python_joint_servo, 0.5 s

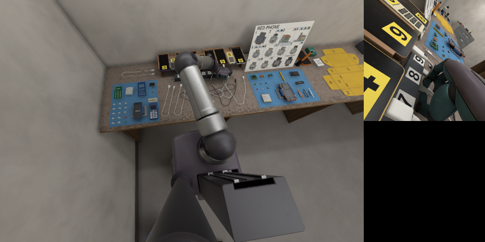R joints -13 81 -44 68 -10 41 100, 617 -259 16, -4 -21 -98, -1 -98 22, 3, tips 18 33 106, 18 58 110, 6 45 63, -10 43 56, -22 42 51. Torso joints 733. Base. Camera -2 146 793, 36 -5 -93, -13 -99 0
arm.servo_j([-0.223, 1.408, -0.763, 1.183, -0.166, 0.712, 1.738])
arm.gripper.move(0.003)
arm.move_thumb(0.018, 0.033, 0.106)
arm.move_index(0.018, 0.058, 0.110)
arm.move_middle(0.006, 0.045, 0.063)
arm.move_ring(-0.010, 0.043, 0.056)
arm.move_little(-0.022, 0.042, 0.051)
torso.move(0.733)
base.move(0.000, 0.000, 0.000)

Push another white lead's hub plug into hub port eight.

arm.servo_j([-0.223, 1.433, -0.773, 1.131, -0.167, 0.745, 1.752])
arm.gripper.move(0.000)
arm.move_thumb(0.019, 0.045, 0.100)
arm.move_index(0.021, 0.042, 0.100)
